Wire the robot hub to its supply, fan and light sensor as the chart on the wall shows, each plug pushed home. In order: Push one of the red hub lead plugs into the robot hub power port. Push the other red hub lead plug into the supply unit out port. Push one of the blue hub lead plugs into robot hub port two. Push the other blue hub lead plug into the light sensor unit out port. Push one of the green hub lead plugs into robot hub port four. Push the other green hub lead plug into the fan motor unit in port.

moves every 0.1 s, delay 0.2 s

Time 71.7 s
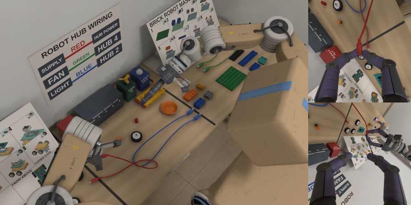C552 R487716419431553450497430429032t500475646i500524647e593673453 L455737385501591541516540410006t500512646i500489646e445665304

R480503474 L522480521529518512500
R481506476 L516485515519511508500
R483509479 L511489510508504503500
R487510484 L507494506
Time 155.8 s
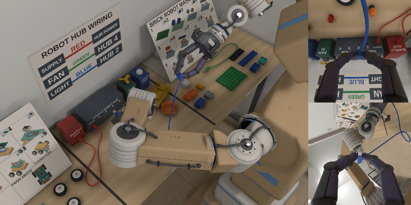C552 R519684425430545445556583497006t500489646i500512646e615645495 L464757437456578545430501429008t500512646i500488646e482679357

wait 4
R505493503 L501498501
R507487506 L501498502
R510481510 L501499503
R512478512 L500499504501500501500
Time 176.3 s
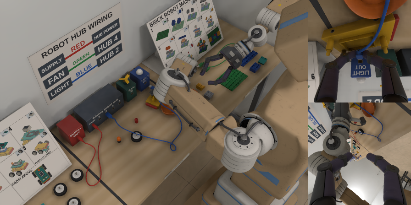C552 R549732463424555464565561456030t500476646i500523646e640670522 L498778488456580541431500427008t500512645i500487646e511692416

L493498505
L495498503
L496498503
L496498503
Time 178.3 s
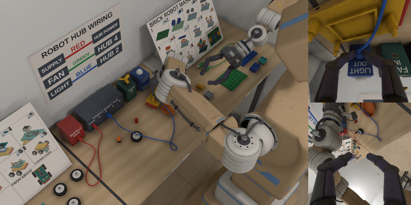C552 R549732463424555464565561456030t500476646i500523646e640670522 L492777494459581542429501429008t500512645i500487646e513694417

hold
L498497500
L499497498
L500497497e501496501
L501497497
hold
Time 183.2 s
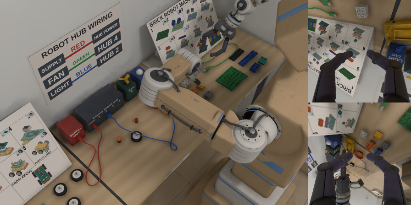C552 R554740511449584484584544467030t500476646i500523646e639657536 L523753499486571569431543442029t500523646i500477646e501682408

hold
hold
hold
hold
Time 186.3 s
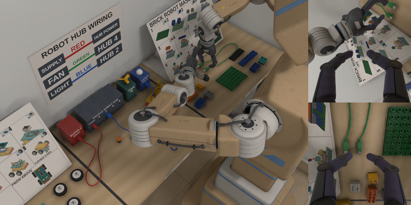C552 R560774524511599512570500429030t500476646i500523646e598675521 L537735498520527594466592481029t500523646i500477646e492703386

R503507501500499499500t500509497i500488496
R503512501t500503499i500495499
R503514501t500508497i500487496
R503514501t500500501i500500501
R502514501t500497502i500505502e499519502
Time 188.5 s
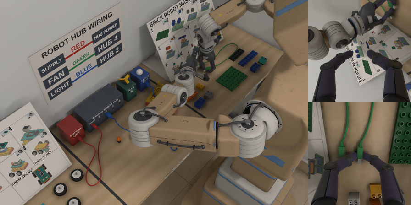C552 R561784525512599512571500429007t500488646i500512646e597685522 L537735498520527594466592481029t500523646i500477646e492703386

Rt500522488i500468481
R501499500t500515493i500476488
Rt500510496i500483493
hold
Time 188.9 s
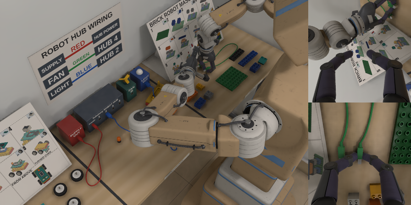C552 R560785525512599512571500429006t500489645i500511646e597685522 L537735498520527594466592481029t500523646i500477646e492703386

hold
Ri500483492
hold
Rt500513494i500479490
Rt500512495i500481491
Ri500482492
Ri500481491
R502498499t500511495i500483492 Lt500501500i500499500
R502486499 L502499501
R501471500 L504499502
R501458500 L506498503
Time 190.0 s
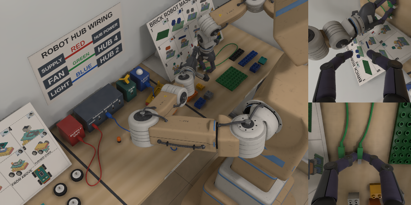C552 R561783525512599512571500429007t500488646i500512646e597683522 L537735498520527594466592481030t500524646i500477646e492703386

R502453500500501500500t500513494i500479490 L508498504
R503456503498511503500t500512495i500481491 L510499507
R504465505496523506500t500515493i500477488 L511500508
R504475506494530508500t500517492i500474486e522485516 L512500509
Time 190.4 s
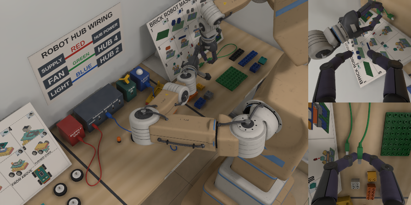C552 R561765526510599511567501425006t500489646i500511646e602672524 L540735500520527594466592482031t500524646i500477646e493704389

R504480506492532508500i500475487e523490517 L513499509
R504482506491532507500t500514493i500479489e523495517 L513498509
R504483507491533506500t500511495i500483492e523500517 L513499510
R504483506491532505500 L513499510
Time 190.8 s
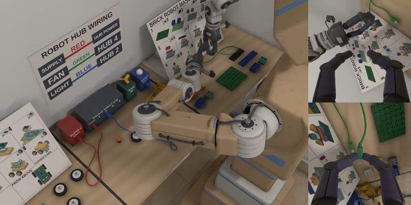C552 R562755528499600496521496402006t500489646i500511646e612667532 L545735505520527594466592481031t500524646i500476646e495705394

R504484506490531504500 L512499509
R504483506488532503500 L512498509
R503483506488531502500e519499509 L512499509e506498514
R503483505487531501500e517498507 L513499508
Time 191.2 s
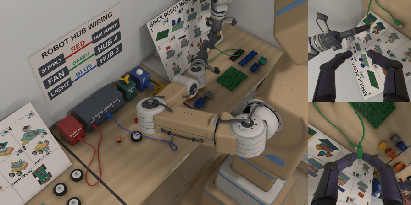C552 R563750531490598485481484403006t500488646i500511646e623668539 L550735509520527594466592481031t500524646i500476646e498706400

R503483505486531500500 L512499508
R503484505485531499500 L512499510
R503486505485531498500 L512500512
R503490503489521498500 L512502515
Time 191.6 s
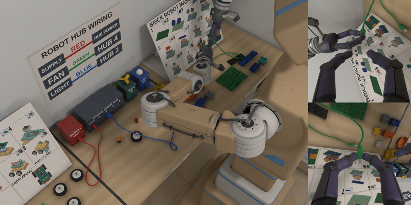C552 R563743533480594473442466426006t500488646i500511646e631669542 L555736513520527594466592481031t500524646i500476646e501706406

R502493501 L511504518
R501496499 L509505517
R500497498 L507504514
L504502508
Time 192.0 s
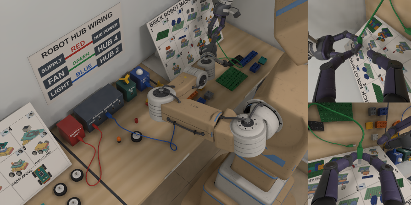C552 R564740535476592468429461442006t500488646i500511646e634670543 L560738521520527594466592481031t500524646i500476646e507708413

hold
hold
hold
hold
hold
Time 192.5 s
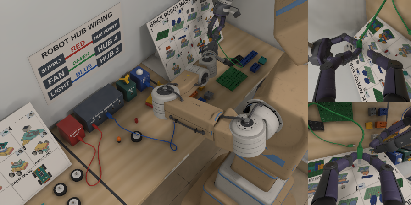C552 R564740535476592468429461441006t500488646i500511646e634670543 L561739523520527594466592481031t500524646i500476646e509709414

R500499497 L500498498
L499498497
hold
hold
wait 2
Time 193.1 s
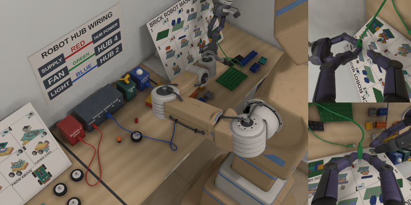C552 R564740534476592468429461441006t500488646i500511646e634670543 L560738523520527594466592481031t500524646i500476646e508709414

L502500502500501501500t500499500i500503500
L505502506501501502500t500491498i500513496e506499507
L507503508502501502500t500497499i500505499e509500510
L506503509502501502500t500489497i500515495e509502509
L506503508t500502501i500495502
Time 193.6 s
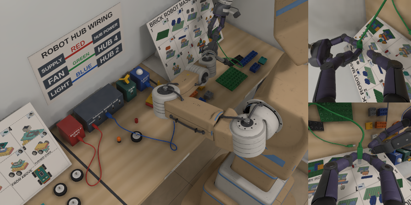C552 R564740534476592468429461441006t500488646i500511646e634670543 L562740525521526594464592483018t500519645i500484644e510709417

L506503507
L505502506t500505502
L504501504
L502500502
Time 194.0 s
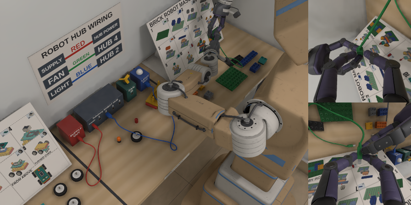C552 R564740534476592468429461441006t500488646i500511646e634670543 L564741529521526594462591484023t500520645i500481646e514710419

hold
hold
hold
Lt500496500i500504500
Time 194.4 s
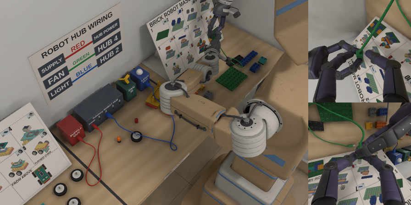C552 R564740534476592468429461441006t500488646i500511646e634670543 L565742530521526594463591484024t500521646i500480646e515711420

hold
Lt500496500i500504500
Lt500496500i500504500
Lt500496500i500504500
Lt500496500i500504500
Lt500501500i500505500
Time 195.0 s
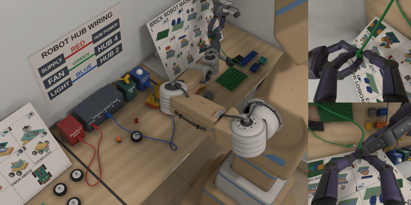C552 R564740534476592468429461441006t500488646i500511646e634670543 L565742530521526594462591484013t500515646i500485647e515711420

Lt500492497i500513495
Lt500482492i500525487
Lt500474486i500534479
hold
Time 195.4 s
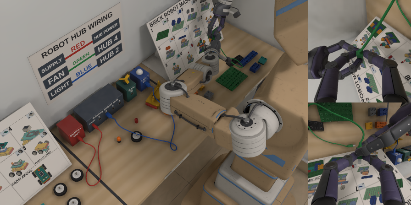C552 R564740534476592468429461441006t500488646i500511646e634670543 L565742530521526594463591484010t500514646i500488646e515711420

Lt500475486i500534479
Lt500476487
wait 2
Rt500506498i500491497
Rt500499500i500499500
Rt500498500i500502500
Rt500496500i500504500
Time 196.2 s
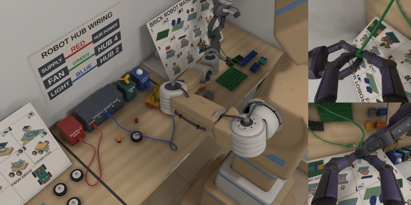C552 R564740534476592468429461441007t500488646i500512646e634670543 L565742530521526594463591484008t500513645i500488646e515711420

Rt500490500i500510500
Rt500490500i500511500 L500498498
Rt500493500i500508500
Ri500503500
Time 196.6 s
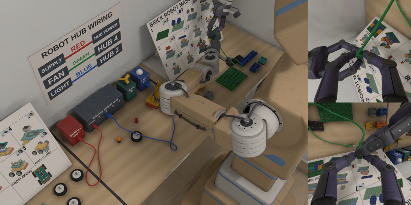C552 R564740534476592468429461441020t500481646i500518647e634670543 L565742530521526594463591484008t500512645i500488646e515711420

hold
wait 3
R501494499
R503488501e500489497
R504484503e501485496
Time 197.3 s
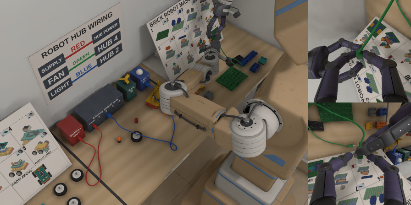C552 R564740534476592468429461441030t500476646i500523647e634670543 L565742530521526594463591484008t500512645i500488646e515711420

R504482504 L502499497
R502488503503494501500 L503500496
R498498500509482502500 L504500495
R494508497513473502500 L506500493
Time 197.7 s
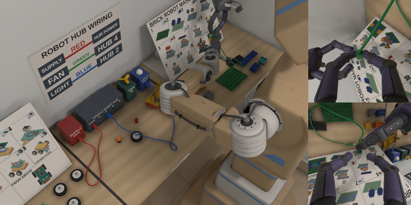C552 R565734537476592468431461438030t500476646i500523647e634664542 L565742529521526594462591484008t500512645i500488646e515711420

R491514495514470502500 L507501492
R491518494514469502500 L508502492
R491519493513469501500 L509502492
R491519493512469500500 L509501492
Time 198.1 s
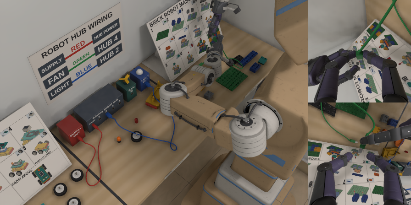C552 R562741536486597480470476408030t500476646i500523647e626662538 L569743527521526594463591484008t500512645i500488646e515712419

R491518494511469499500 L508501492
R491518494511469498500 L508502492
R491518493510469498500 L508502492
R491518493509469497500 L508501492e501500502
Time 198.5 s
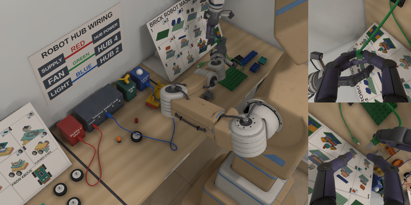C552 R558748534494599489509490401030t500476646i500523647e615663532 L571744524521526594462591484008t500512645i500488646e516714419

R491519494509468496500 L508501492
R491520495508469495500e471517480 L508501493
R492521495507470494500e472520480 L508501493
R495526495505477495500e478523485 L507501494
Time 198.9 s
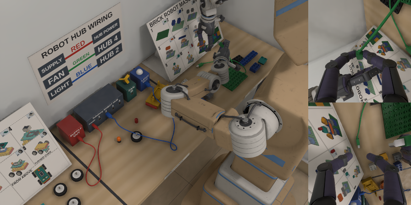C552 R554757533503600501552499414030t500476646i500523647e604666524 L575745521521525594463591484008t500512645i500488646e516715419

R498529497503489498500e486526493 L505500495500500501500
R501528499e493524499 L504500496
R502524500e496520500 L504500497
R502516500e497515499
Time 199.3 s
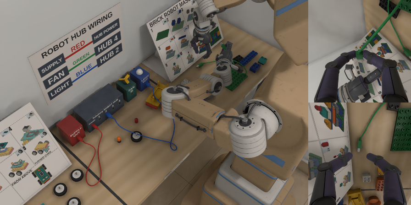C552 R553770532507600506568499427030t500476646i500523647e598675521 L577746520521526594462591484008t500512645i500488646e517715420

R501506498e498508499
Re499504500
hold
R501498499
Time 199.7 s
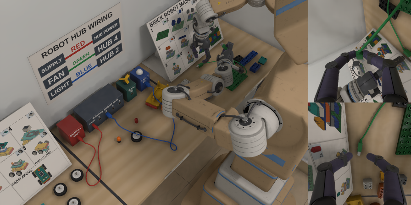C552 R553774532507600506568500427030t500476646i500523647e597679522 L577747519521526594462591484008t500512645i500488646e517716420

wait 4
R502498499
hold
R501498499
hold
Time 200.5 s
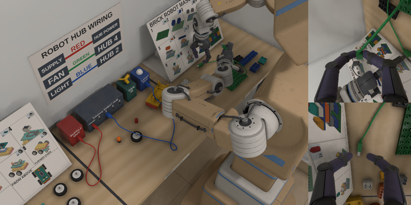C552 R553773532507600506568500426030t500476646i500523647e598679522 L577747519521526594462591484008t500512645i500488646e517716420

R501500499t500501500i500499500
R501503499501504500500t500505499i500493498
R501507499501508500500t500503500i500497500
R500511499500508500500t500506498i500491497
R501514499500506500500t500500501i500500501
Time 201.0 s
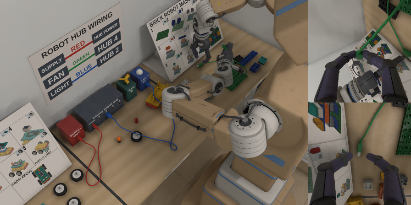C552 R553775532507600506565500424025t500479646i500520646e597681522 L577747519521526594462591484008t500512645i500488646e517716420

R501514499i500502501
R501514499t500498501
R501512499
R502510499i500501500e498515497
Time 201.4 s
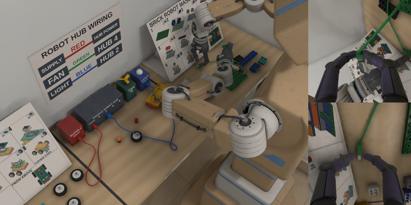C552 R553781533508600506559500419022t500480646i500519646e596686521 L577747520521526594462591484008t500512645i500488646e517716420

R501505499e498512498
hold
hold
hold
